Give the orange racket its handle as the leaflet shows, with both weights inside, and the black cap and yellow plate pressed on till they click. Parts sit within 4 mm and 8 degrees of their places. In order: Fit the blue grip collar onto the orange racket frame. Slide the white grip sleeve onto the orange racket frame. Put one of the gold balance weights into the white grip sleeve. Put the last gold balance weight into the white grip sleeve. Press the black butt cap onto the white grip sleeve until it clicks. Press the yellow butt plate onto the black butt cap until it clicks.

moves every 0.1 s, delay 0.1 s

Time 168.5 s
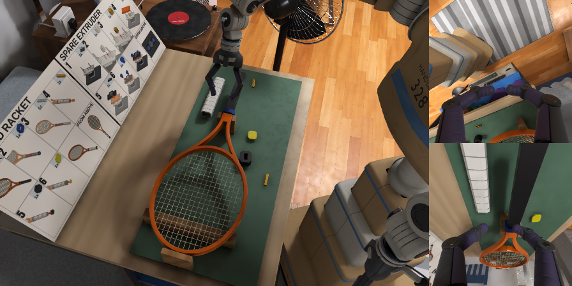C555 R506716451489591461596500473044t500469646i500530646e567632492 L582699302501600500434500425018t500518630i500483630e611609263

R481520523510500498500
R488526515509500498500
R494523508507500499500
R497516504
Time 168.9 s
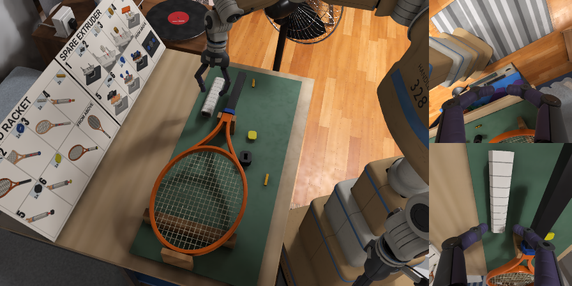C555 R499726461493596473596499473045t500469646i500530646e558637475 L582699302501600500433500425018t500518630i500483630e611609263

R500508502502500500500
hold
hold
hold
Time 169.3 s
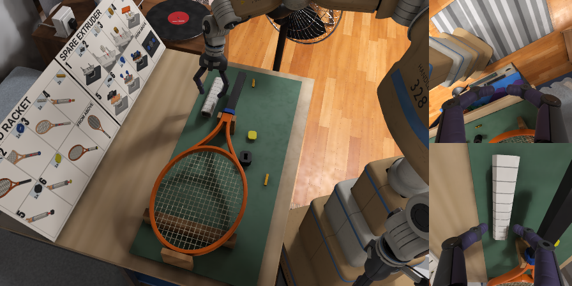C555 R498728462493597475596500473045t500469646i500530646e557639472 L582699302501600500433500425018t500518630i500483630e611609263

hold
hold
R503500499
hold
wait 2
